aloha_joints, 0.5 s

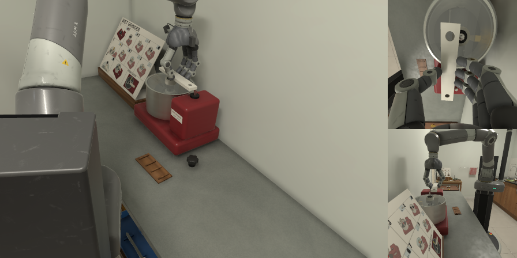R joints -3 44 -56 77 9 91 -17, 600 -320 280, 1 -1 -100, 45 -89 2, 29, tips 0 -36 175, 30 17 178, 0 16 177, -30 16 178. Torso joints 802. Base. Camera -336 -137 691, 79 -23 -57, -20 -97 12
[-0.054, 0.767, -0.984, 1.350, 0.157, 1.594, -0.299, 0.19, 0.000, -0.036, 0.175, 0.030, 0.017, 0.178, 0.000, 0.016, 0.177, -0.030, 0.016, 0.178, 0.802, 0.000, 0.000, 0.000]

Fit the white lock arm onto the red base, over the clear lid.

[0.044, 0.832, -0.942, 1.231, 0.152, 1.661, -0.330, 0.09, 0.000, -0.006, 0.165, 0.030, 0.002, 0.172, 0.000, 0.002, 0.172, -0.030, 0.001, 0.172, 0.802, 0.000, 0.000, 0.000]
